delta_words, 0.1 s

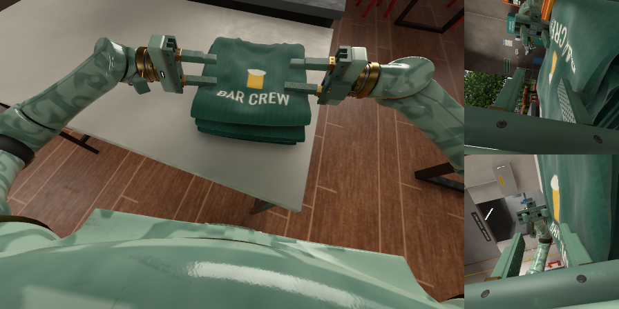R 138 251 310, -96 12 25, 12 99 -1, 48. L -48 251 326, 100 9 -1, -9 100 2, 47. Base. Head 8 66. Camera 372, 0 91 41, 100 0 0

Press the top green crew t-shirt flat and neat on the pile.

R left 1 up 14 near 1 tipaway 0 L left 1 up 17 near 1 tipleft 1 B500500500
